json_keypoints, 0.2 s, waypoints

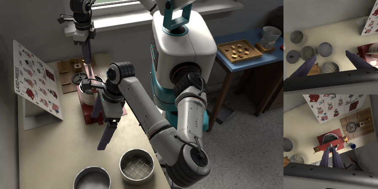R 429 -79 318, 1 0 -100, -23 -97 0, 13. L 369 309 312, 34 7 -94, 21 -98 0, 128. Base. Camera 284 798 997, -8 -69 -72, -100 8 4
{"right": {"points": [428.8, -79.5, 438.1, 433.3, -62.9, 318.2, 425.6, -95.3, 318.0]}, "left": {"points": [328.6, 300.3, 424.8, 384.3, 236.3, 312.2, 353.5, 381.0, 312.0]}, "base": [0.0, 0.0, 0.000]}

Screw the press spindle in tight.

{"right": {"points": [428.7, -79.1, 438.4, 436.1, -71.5, 318.4, 422.8, -86.8, 318.3]}, "left": {"points": [328.5, 300.4, 424.6, 384.2, 236.4, 312.0, 353.4, 381.1, 311.7]}}
